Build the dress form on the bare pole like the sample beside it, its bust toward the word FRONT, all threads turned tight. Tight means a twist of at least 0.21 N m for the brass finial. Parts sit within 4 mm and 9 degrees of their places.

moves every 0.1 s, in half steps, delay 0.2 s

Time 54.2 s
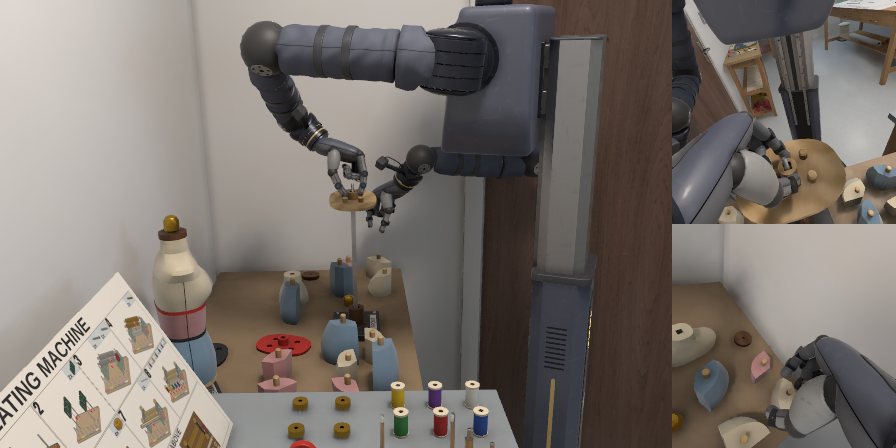C517 R522625661477596487450500587024t515520624i515574625m506543575r490540567l479539560e625586664 L506589597514589457401513495010t517472624i515437626m507455565r490458558l478459553e467514553

L500588498t501493498i501507498e509572505
L500590500e515568510
L500590500t501491498i501508498m500500499l500500499e519574509
L500588500t501490497i501510497r500500499e522568515
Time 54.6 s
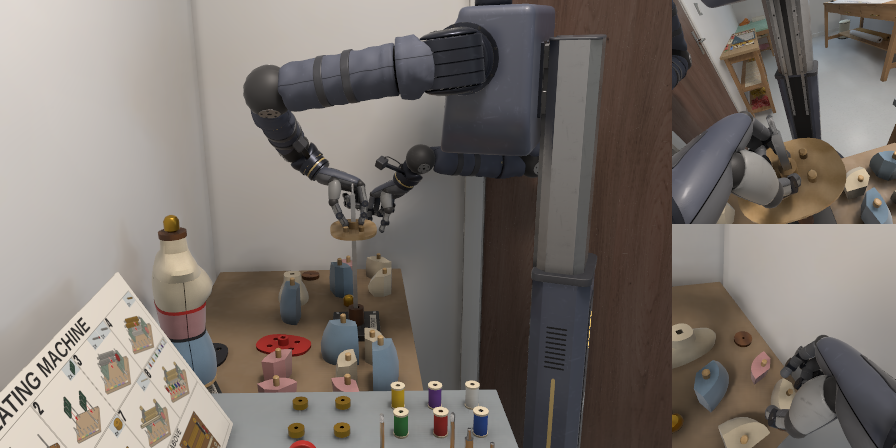C517 R522626661477596487450500587024t515520624i515574625m506543575r490540567l479539560e625586665 L506608597514589457401513495010t517471624i516437626m507455565r490458558l478459553e469532553

L500590500t501489497i502511497m500500498l500499499e524558517
L500590500t501488497i502513496e527556522
L502584500t501487496i502514495r500499499e531554522
L502576500e533550522
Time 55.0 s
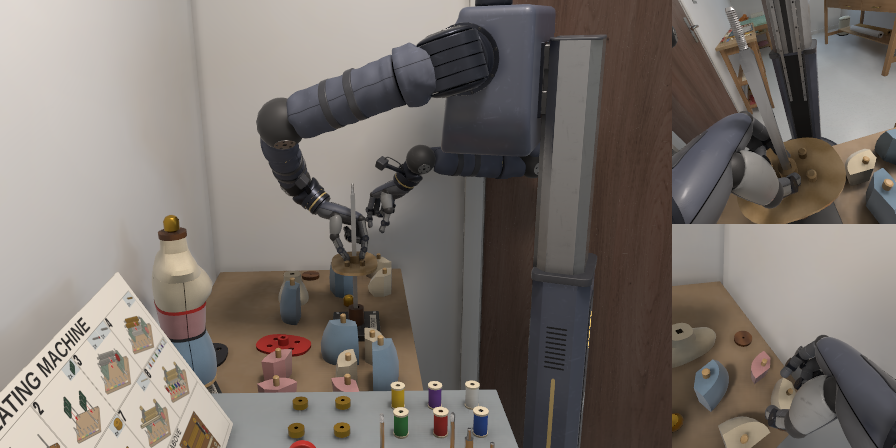C517 R522626661477596487450500587024t515520624i515574625m506543575r490540567l479539560e625586665 L506628597514589457401513495009t517471624i516438626m507455564r490458557l478458552e475546557

L500562500t501486496i502514496l500500499e528540518
L500546498i502513496e522530515
L500532500
L500522500t500488497i502511497
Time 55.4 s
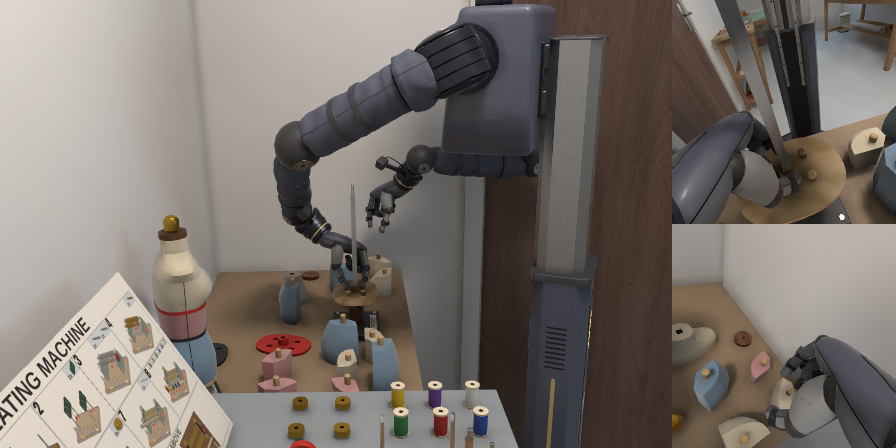C517 R522626661477596487450500587024t515520624i515574625m506543575r490540567l479539560e625586665 L506643597514589457401513495009t517471624i515438625m507455563r490457556l478458551e481556561

L500518500t500493498i501507498
L500514500t500494499i501506499m500500501l501500501
L500508500r500501501
Lm500500502l501501502
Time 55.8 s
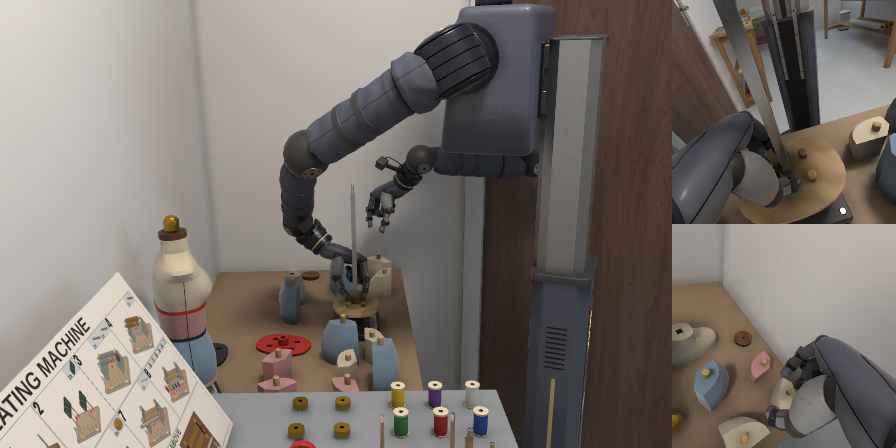C517 R522626661477596487450500587024t515520624i515574625m506543575r490540567l479539560e625586664 L506648597514589457401513495009t517471624i515438626m507455563r490457556l478458551e484559563

Lr500501501
hold
Lt500495499i500505499
Lt500498500i500502500
Lt500501500i500499500
Lt500502500i500498500
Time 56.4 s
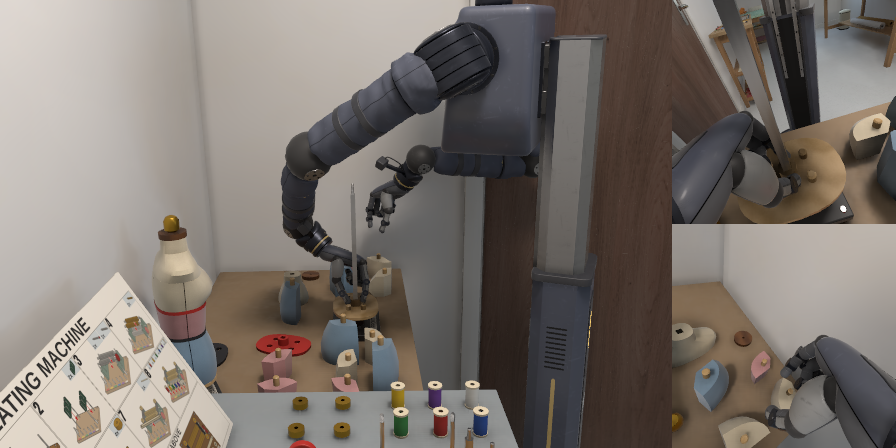C517 R522626661477596487450500587024t515520624i515574625m506543575r490540567l479539560e625586664 L506649597514589457401513495010t517472624i515437626m507455565r490458558l478459552e484559563

Lt500504500i500497500m500500499
Lt500505500i500496500
Lt500505500i500492499m500501503r500500502l500501502
Lt499504500i500494499m500502504l500501504
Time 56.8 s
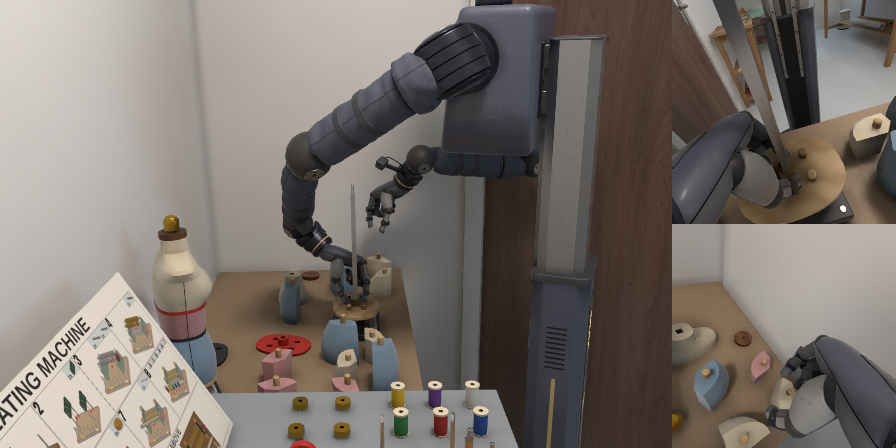C517 R522626661477596487450500587024t515520624i515574625m506543575r490540567l479539560e625586664 L506649597514589457401513495015t517475624i515434626m507455564r490458558l478459552e484559563

Lt498504500m499500506r500502506l500501503
Li500499500m499500506
Lt498503500m500500506r500501504l500500502
Li500501500m500500502r500500502
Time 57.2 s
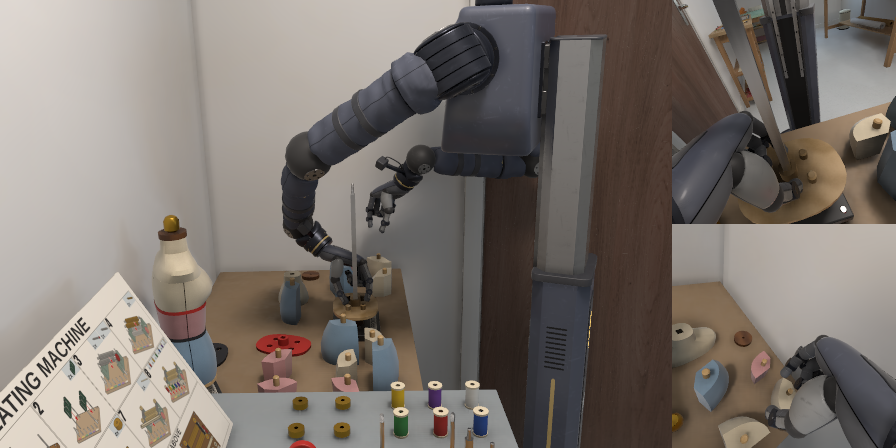C517 R522625661477596487450500587024t515520624i515574625m506543575r490540567l479539560e625586664 L506649597514589457401513495021t516478624i515428625m506456570r490460563l478460556e484559563

Lt498502500m500500502r500500502
Lr500500502l501500502
hold
R496500498t500504500i500498500 L500496502t498502501
R475498489502494498500t500505500i500497500 L494480511l500501501
R452498478502484496500 L489462521t500499500
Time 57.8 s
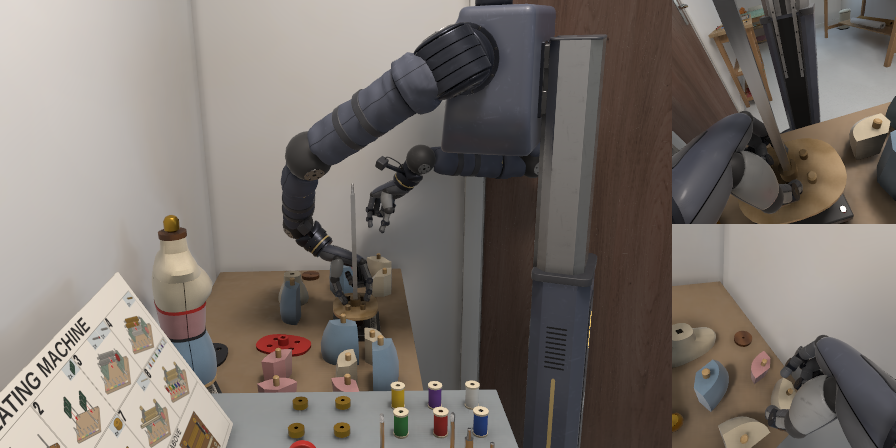C517 R522625661477596487450500587024t515520624i515574625m506543575r490540567l479539560e625586664 L506649597514589457401513495021t515479624i515428625m506457574r490460566l479460559e484559563

R427496468502478496500t500504500i500497500 L478456533502492500500t501497500
R414496461502474496500 L462462541502482500500
R418504461502474496500i500497500e417516503 L443476547502472502500e501488520
R435514469502478498500t500499500i500501500 L431488548503466504500
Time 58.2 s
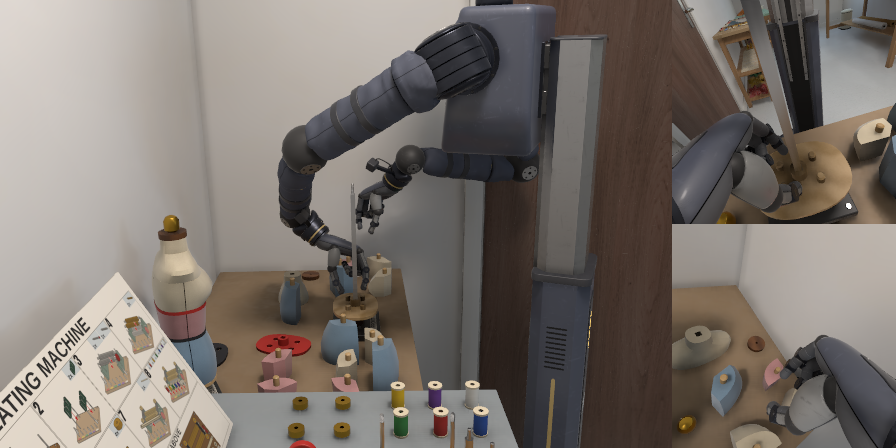C517 R510625656481597486440500580017t515525624i516571625m506543575r490540567l479539560e610591664 L502641603515590459401512491021t514479625i515428625m506457574r490460566l478461560e482555564

R462520481500484498500t500508498i500492498m500500498r500500498l500500499 L424492522503466504500
R483522490500490498500t499500500i499499500m500500499r500500499 L431490487503466504500
R495514495t500508499i500493499 L450488447503464506500
Rt500497501i500502501m500500501r500500501l501500500 L472488420503466504500e440466369
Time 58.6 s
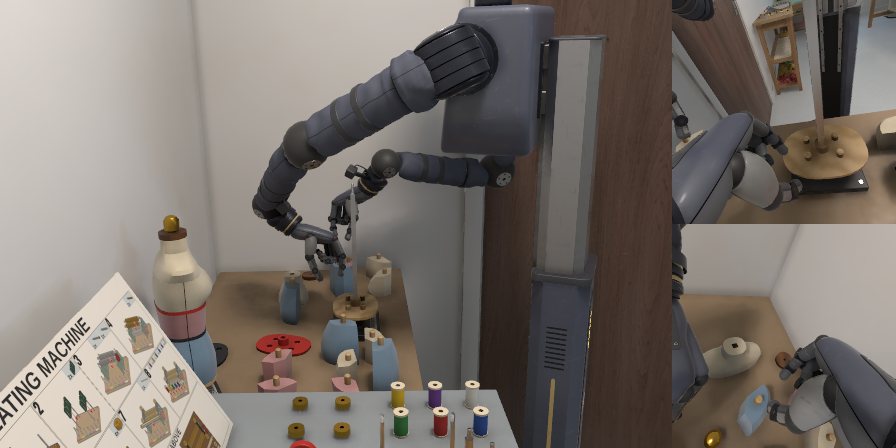C517 R499628650486598485428501570011t515529623i516567624m506543574r490540566l478539560e600592664 L487638610522591465406510467020t515478625i515428625m506457574r490460566l478461560e481554564

Rt501506499i501495499m500501500r500501500 L486486405503466504500e450460358
Rt500495501i500502501m500500501r500500501 L496484405503464504500e469464353
Ri499502501 L500484405501464504500e486466359
L500486405501464504500e499464369
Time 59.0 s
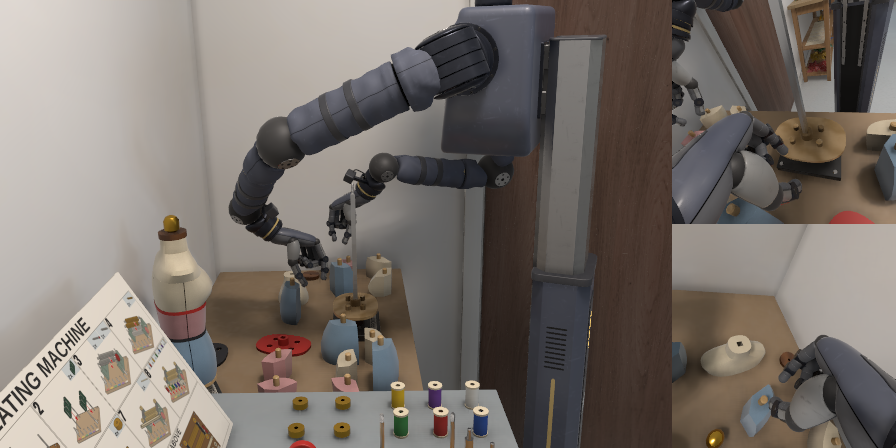C517 R498630650486598485428501569008t515531623i516564624m506544573r490540566l479539559e600592664 L481635593527593474418508444020t515478625i515428625m506457574r490460566l478461560e471546533

L498486403501464504500
L498486403501466504500
L498486403499466506500
R500500500 L500486405499464506500
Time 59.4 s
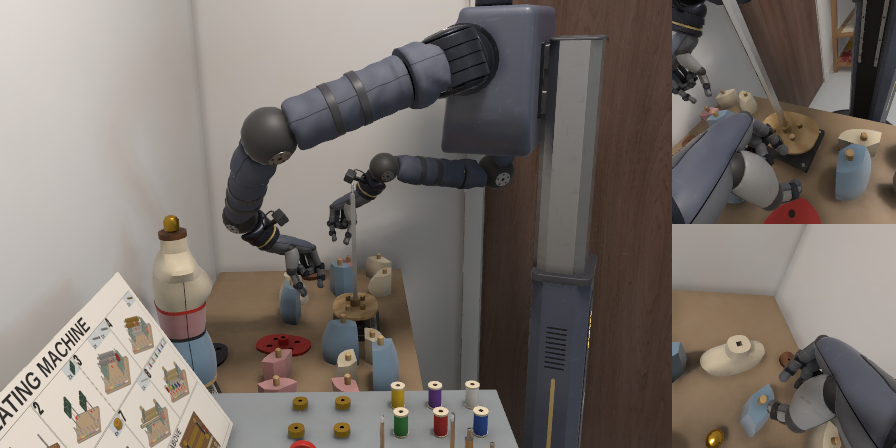C517 R498630650486598485428501569014t515526624i515567625m506543574r490540566l479539559e600592664 L481632572529594483436506423020t515478625i515428625m506457574r490460566l478461560e473539505

L500488405499464504500e549468400
L498488405499464504500e554464408
L498486405497466506500
L500486407497466506500
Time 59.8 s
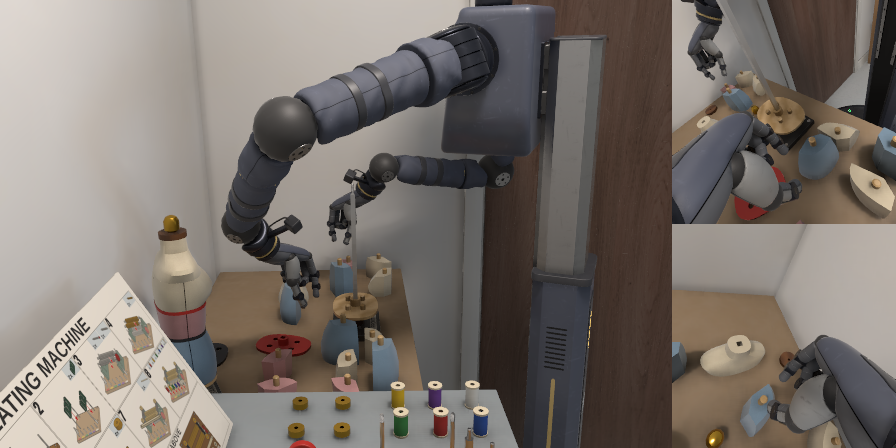C517 R498630650486598485428500569014t515526624i515567625m506543574r490540566l479539559e600592664 L481629551529595491459503409020t515478625i515428625m506457574r490460566l478461560e484531482

L501488417498470504500
L499490431500474502500
L499494449500482502500
L498496466498488502500
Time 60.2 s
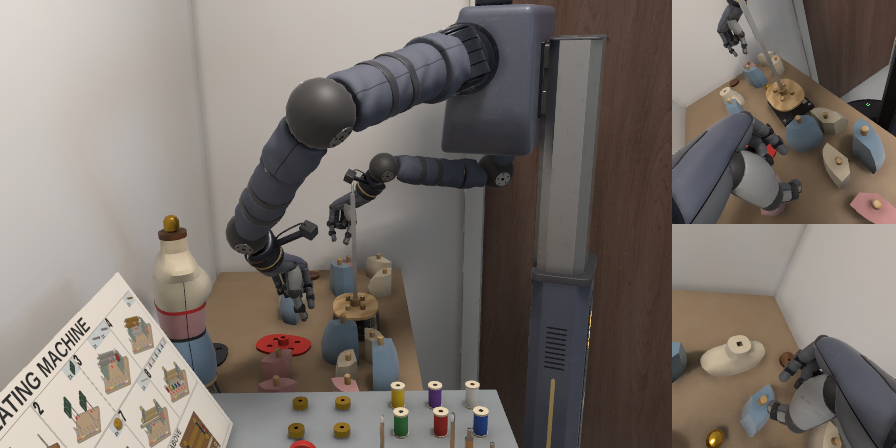C517 R498630650486598485428500569014t515526624i515567625m506543574r490540566l479539559e600592664 L481626532527596496483501402020t515478625i515428625m506457574r490460566l478461560e497525467

L498498484498494502500
L501500496
L502500500500500500500
hold
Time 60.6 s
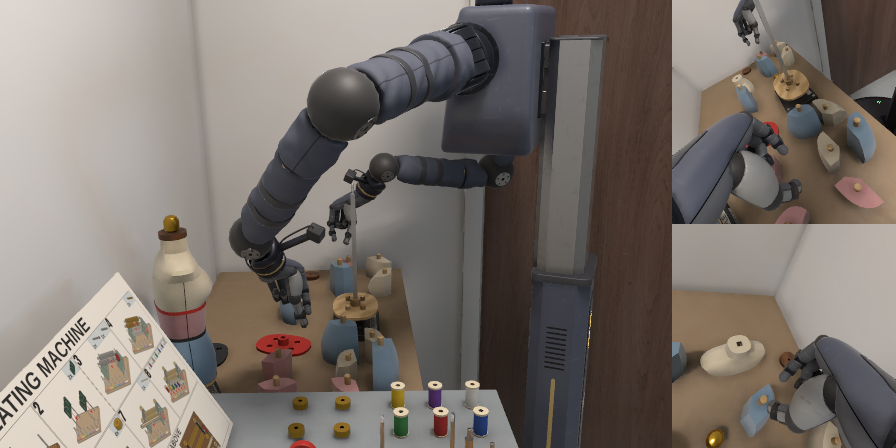C517 R498630650486598485428500569014t515526624i515567625m506543574r490540566l479539559e600592664 L480626526525597498491500400020t515478625i515428625m506457574r490460566l478461560e501523464

R500502500
R498520498
R497540496t500501500i500499500
R497548496t500505499i500495499m500500499r500500499
R497550496t500502500i500498500m500501500
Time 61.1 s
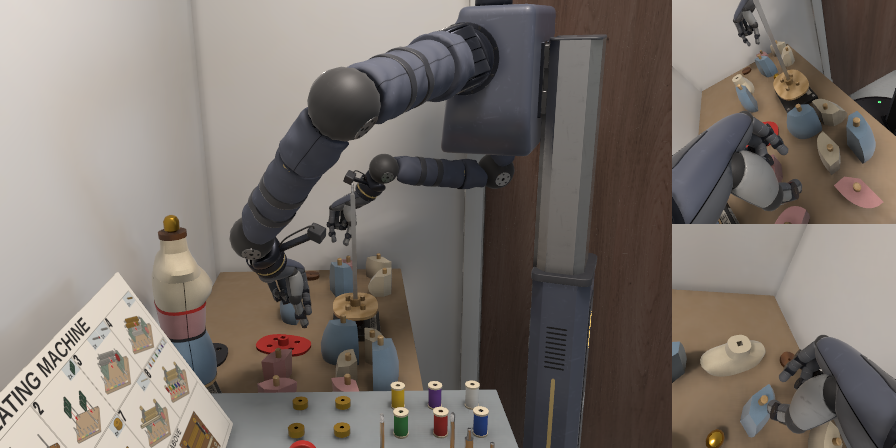C517 R498633649486598485428501569014t515526624i515567625m506543574r490540566l479539559e600592663 L481626526526597498491500400020t515478625i515428625m506457574r490460566l478461560e501523464

R496540498t500504499i500496499
R498526498t500499500i500501500m500500501
R500514498
hold
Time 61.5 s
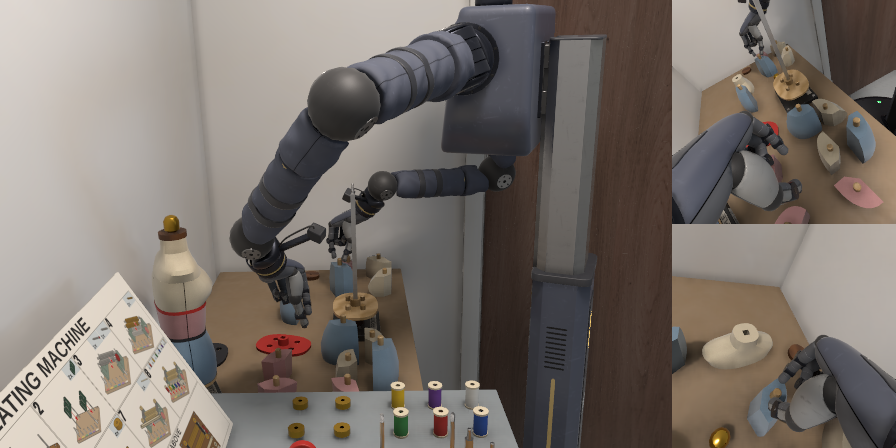C517 R497642649486598485428501569010t515530624i515564625m506544574r490540566l479539559e600593660 L481626526526597498491500400020t515478625i515428625m506457574r490460566l478461560e501523464

hold
Rt500502500i500498500
Rt500504500i500497500
Ri500496500
Rt500503500i500496500
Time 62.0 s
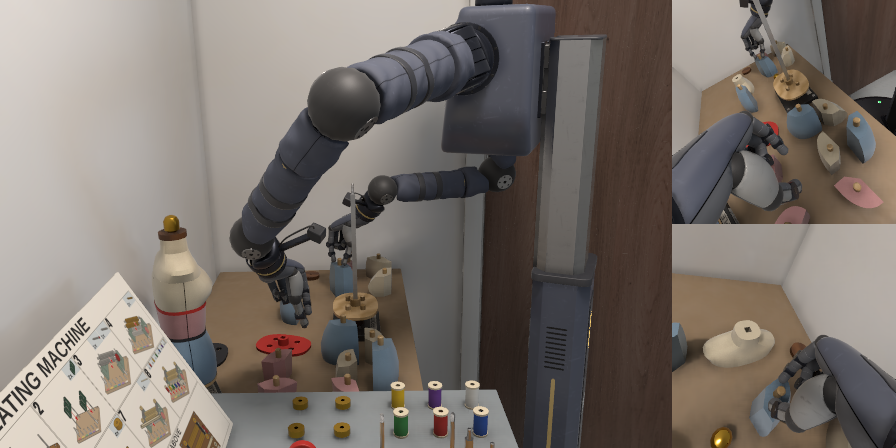C517 R497643648486598485428500569009t515530624i515564625m506543575r490540566l479539559e600593660 L481626526526597498491500400020t515478625i515428625m506457574r490460566l478461560e501523464

Rt500503500i500496500
Ri501496500
Rt500503500i501496500
Rt500498500i501496500
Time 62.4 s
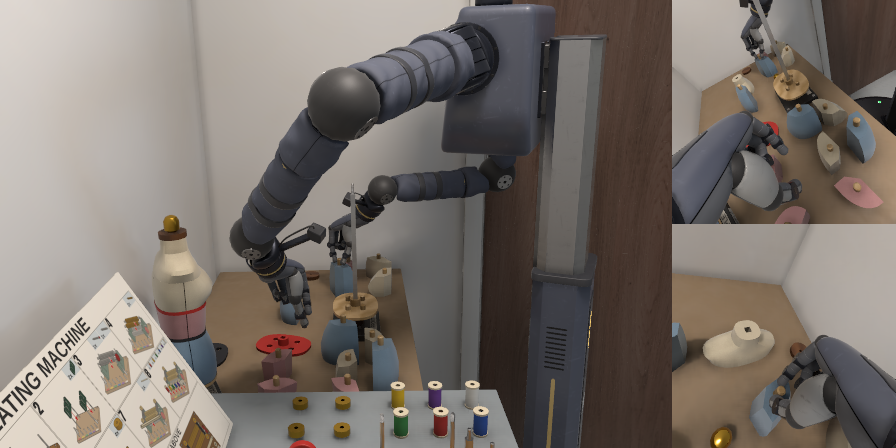C517 R497643648486598485428500569003t515533624i516559625m506543575r490540566l479539559e600593660 L481626526526597498491500400020t515478625i515428625m506457574r490460566l478461560e501523464

Rt500499500i500499500
Rt500505499i500496499m500500498r500500499l500500499
Rt500505499i500498499m500500497r500500497l500500498
Ri500497499m500500497l500500497
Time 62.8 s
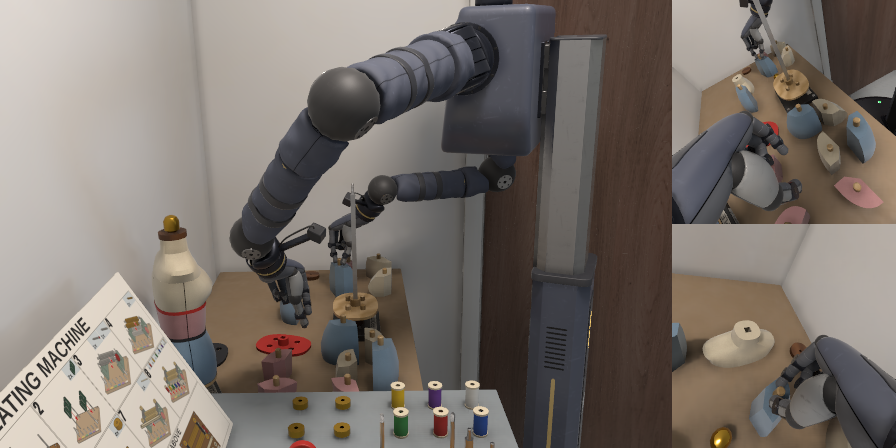C517 R497643648486598485428500569003t515533624i516557625m506543574r490540566l479539559e600593660 L481626526526597498491500400020t515478625i515428625m506457574r490460566l478461560e501523464

Ri500496499m500500497r500500497
Rm500500497r500501498l500501498
Rm500500497
R500496500t500504499r500501499
R502478498e500498512
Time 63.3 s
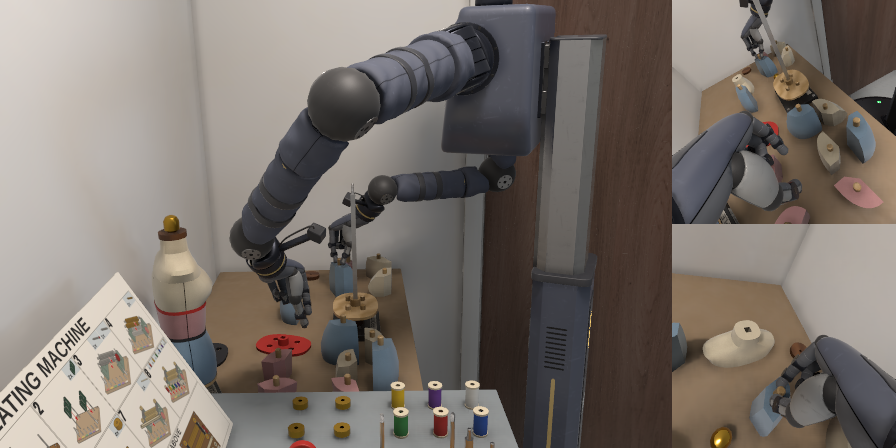C517 R497643648486598485428500569002t515534624i516557625m506544570r490540562l479540556e600593660 L481626526526597498491500400020t515478625i515428625m506457574r490460566l478461560e501523464

R507454495
R523438475500506500500t501505499i501495498m500500499r500501499l500500499
R542432453500514500500t501506499m500500498r499501498
R557440435500518500500t501507499i501494498l500500498
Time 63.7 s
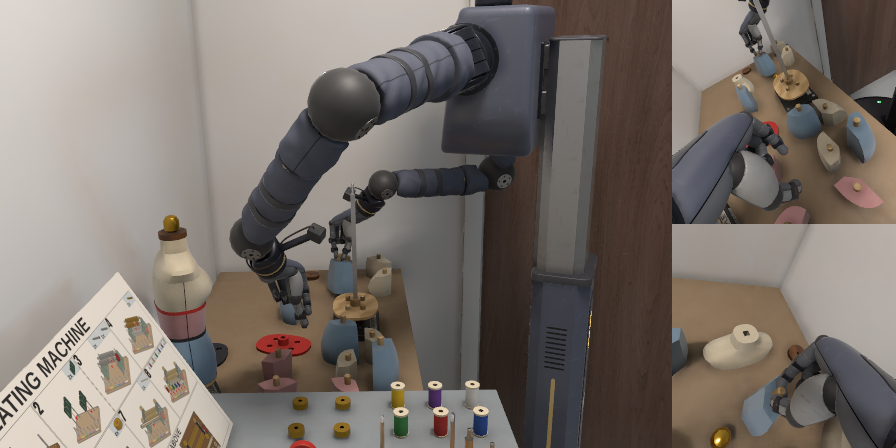C517 R498637648486598485428500570002t515534624i516557625m507544569r490541561l479540555e602593661 L481626526526597498491500400020t515478625i515428625m506457574r490460566l478461560e501523464

R566450428500520500500t501508498i501493498m500501498r500501498
R565458422500522500500t501509497i501492497m500501497r500501498l500501498e531510433
R559462417500522500500r500501497e521508428
R538474410500520498500t501508498m500500497l500501498e505508416
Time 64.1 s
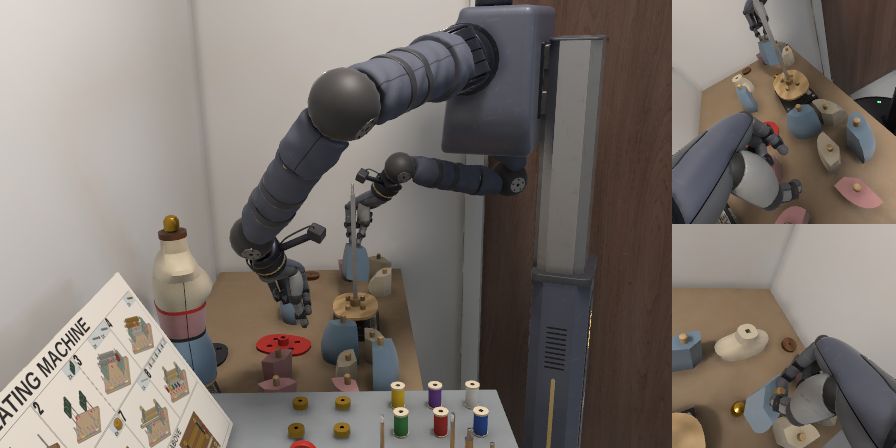C517 R511624633483598487439500579001t515534624i516557625m507544566r490542559l478541554e609595648 L481626526526597498491500400020t515478625i515428625m506457574r490460566l478461560e501523464

R516488405500518498500e488506410
R491502414500514500500e472504424
R472512434
R469514458500502500500
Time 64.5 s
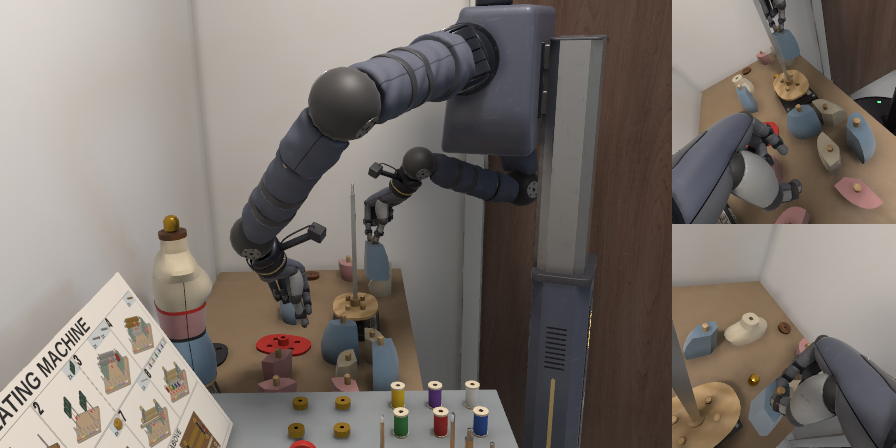C517 R518620614482598489451500587001t515534624i516556625m507545563r490543557l478542551e607597630 L481626526526597498491500400020t515478625i515428625m506457574r490460566l478461560e501523464

R477510475
R487506488
R497502496
hold
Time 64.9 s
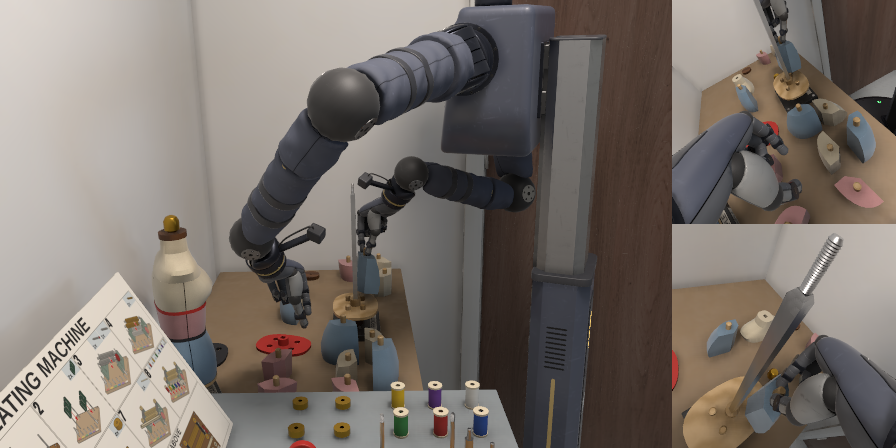C517 R512622605481598490453500588001t515534624i516556625m507545563r490543557l478542551e602597624 L481626526526597498491500400020t515478625i515428625m506457574r490460566l478461560e501523464

hold
R500504498498504500500e494500503
R502508496498508498500e490502503
R502506496500506498500e492502501
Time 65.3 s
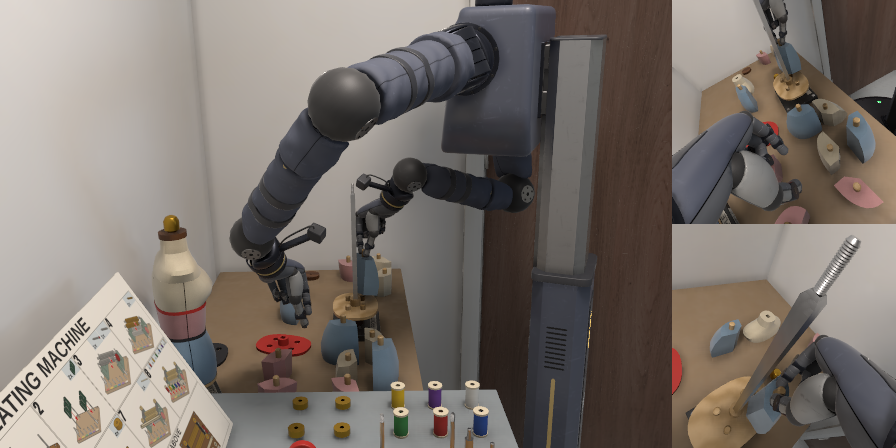C517 R512623605481598490453500588001t515534624i516556625m507545563r490543557l478542551e601597625 L481626526526597498491500400020t515478625i515428625m506457574r490460566l478461560e501523464

hold
hold
hold
R498500500
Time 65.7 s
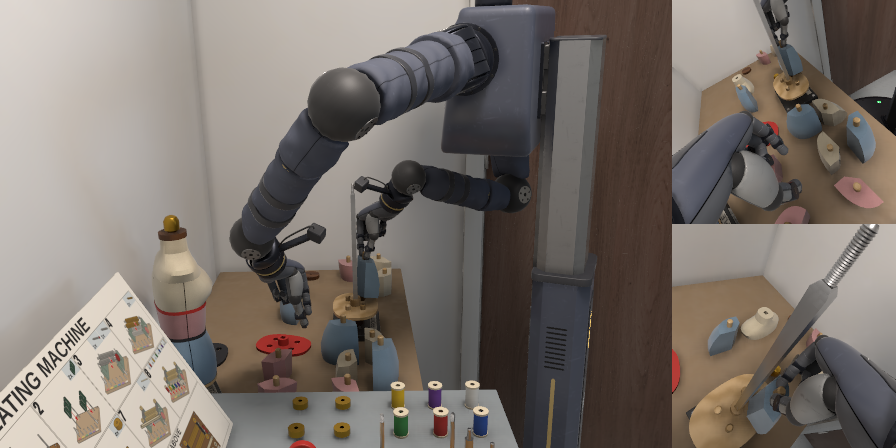C517 R512624604482598490456501590001t515534624i516556625m507545563r490543557l478542551e600597625 L481626526526597498491500400020t515478625i515428625m506457574r490460566l478461560e501523464

R498502500498502500500
R498506500
R500510500
R500510500
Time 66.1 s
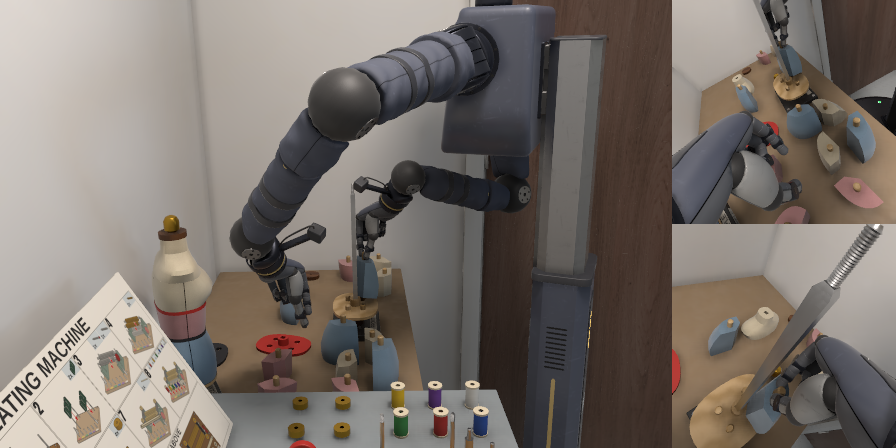C517 R511624604482598490457502590001t515534624i516556625m507545563r490543557l478542551e600597624 L481626526526597498491500400020t515478625i515428625m506457574r490460566l478461560e501523464

R500510502
R494512499e493500509
R490512497e484502512
R492506497e487502508
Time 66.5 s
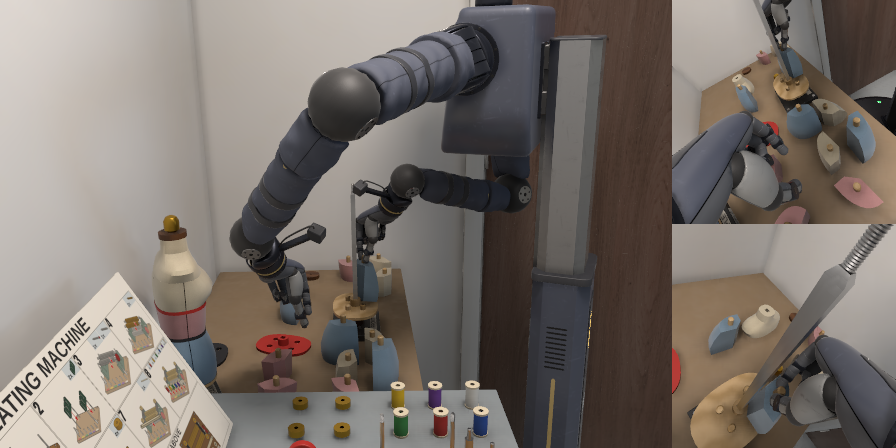C517 R511627604482598490457502590001t515534624i516556625m507545563r490543557l478542551e600597625 L481626526526597498491500400020t515478625i515428625m506457574r490460566l478461560e501523464

Re496500503
hold
hold
Rt501506498i501495498
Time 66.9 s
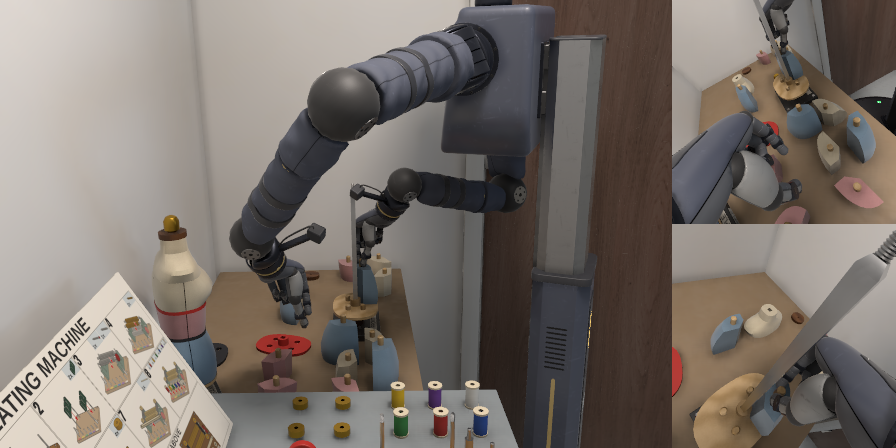C517 R510628604482598490457502590001t515535624i516556625m507545563r490543557l478542551e598597626 L481626526526597498491500400020t515478625i515428625m506457574r490460566l478461560e501523464

Rt500502499i500498499
Rt500499500i500501500
Rt500498500i500502500
Rt500497500i500503500
Rt500495500i499504500
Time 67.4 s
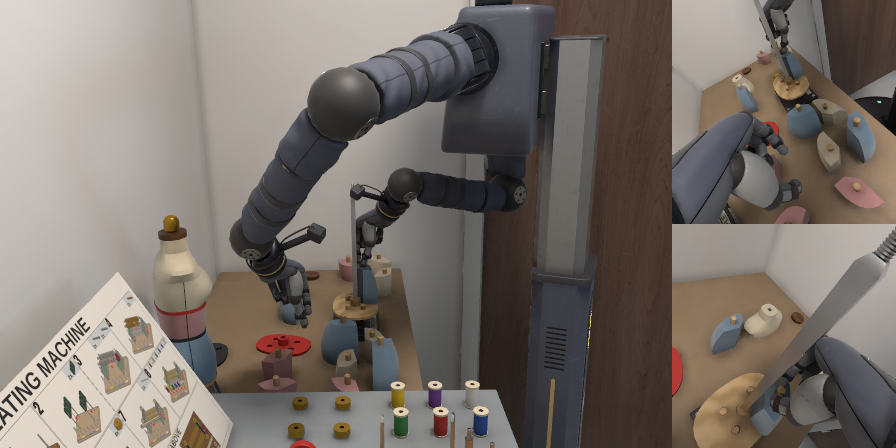C517 R510628604482598490457502590003t515533624i516558625m507545563r490543557l478542551e598597626 L481626526526597498491500400020t515478625i515428625m506457574r490460566l478461560e501523464

Ri499505500m500501503r500499502l501498502
Ri499504500m500499504r500498507l500499503
Rt500499500m500499508r500498506l501498506
Ri500501500
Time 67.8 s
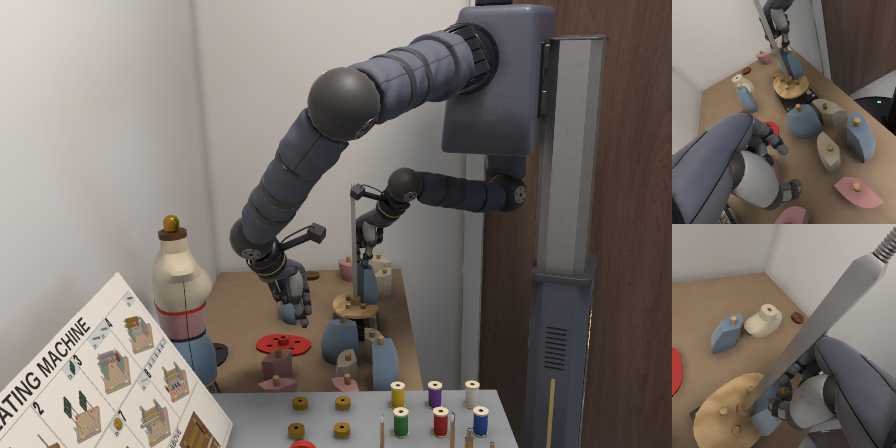C517 R510628604482598490457502590011t515529624i515563625m507545565r490541559l478540553e598597626 L481626526526597498491500400020t515478625i515428625m506457574r490460566l478461560e501523464

R500498500i500501500m499501504r500500502l500500503
R500494500m499500502r500500502l500500502
R500488500m500500502r500500502l500500502
R500482500m500500502r500500502
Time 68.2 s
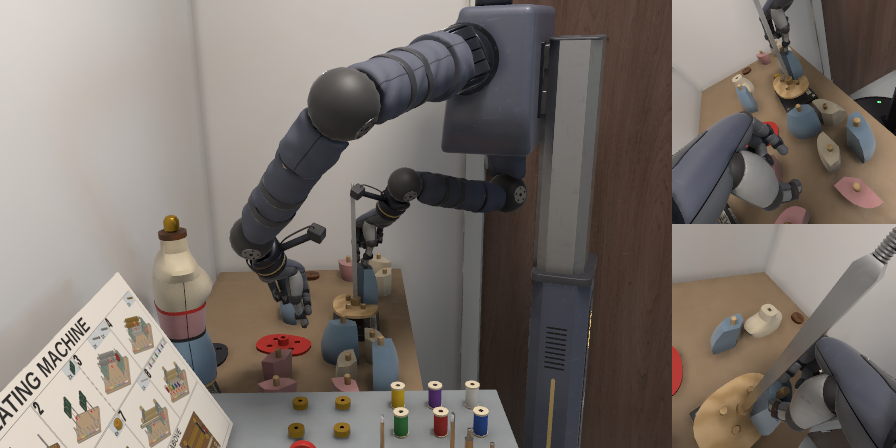C517 R510627603482598490457502590011t515528624i515565625m506544571r490540564l478540558e598597626 L481626526526597498491500400020t515478625i515428625m506457574r490460566l478461560e501523464

R500480500m500500502
R500486500m500500502r500500501
hold
hold
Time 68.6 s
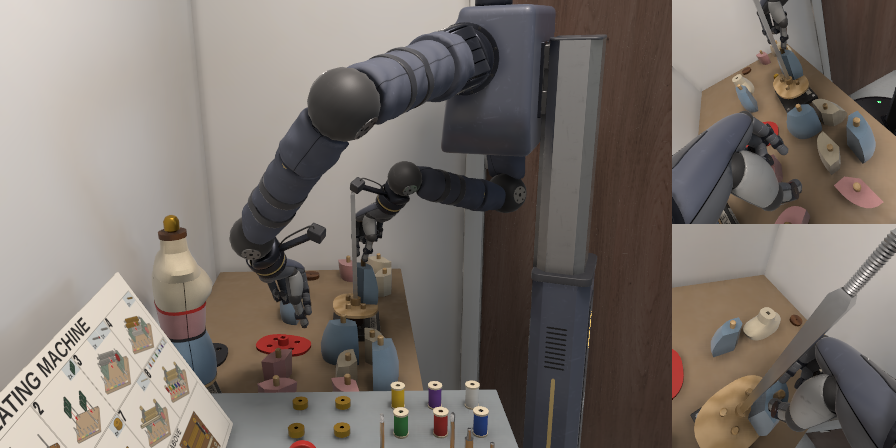C517 R510624603482598490457502590011t515528624i515565625m506544574r490540566l478539559e597597625 L481626526526597498491500400020t515478625i515428625m506457574r490460566l478461560e501523464

hold
R505478511 L503500508500488498500t500498500i500502500
R513460528 L508500515501476494500t501493499i501506499m500500499r500500499l500499499
R519466559 L514498520501468494500t500498500i500502500m500499500r499500500l501500500
R521482587e527502560 L513498524501464494500t500493499i500506499m500500499r500500499l501500499
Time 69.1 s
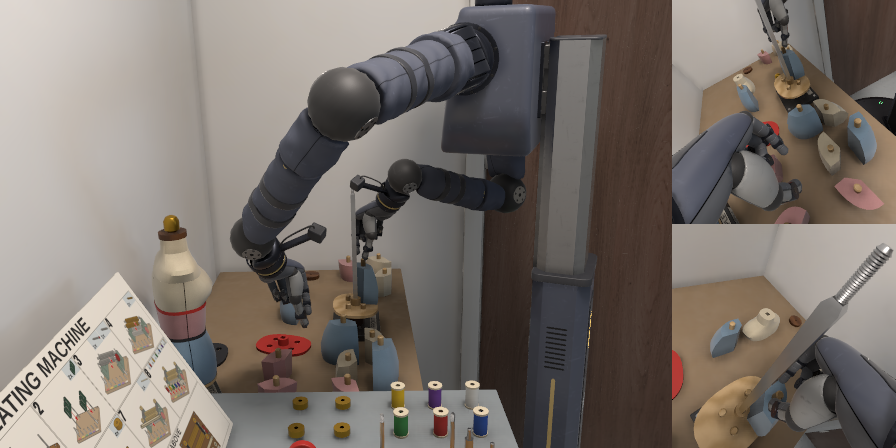C517 R510620605482598490457502590011t515528624i515565625m506544574r490540566l478539559e598597626 L481626527527596499497500400019t515477625i515429625m506457574r490460566l478461560e501523464

R521492604e533498573 L515500524501462494500t499500500i499501500m500500501r500500501l500500501
R520498608e539494576 L515500524501462492500t500496499i500503499r501500500l500499500
R521504606e543488574 L515500524501464492500t500502500i499499500l500500501
R521510606e545484572 L515500524503464494500
